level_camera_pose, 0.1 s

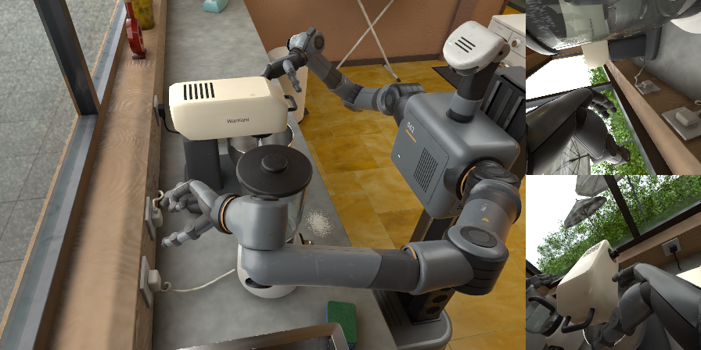R 50 541 982, -2 39 -92, -100 8 5, 96, tips 17 -13 122, 29 106 123, 6 107 125, -18 107 121. L -169 526 450, -86 49 -9, 14 5 -99, 68, tips 17 -4 124, 27 -89 125, 6 -89 125, -13 -40 66. Camera 829, 1 67 74, 100 -1 0
R513635495498539408400508505096t500500500i500500500m500500500r500500500 L458632363414549491514505401068t500500500i500500500m500500500r500500500

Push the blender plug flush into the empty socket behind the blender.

done
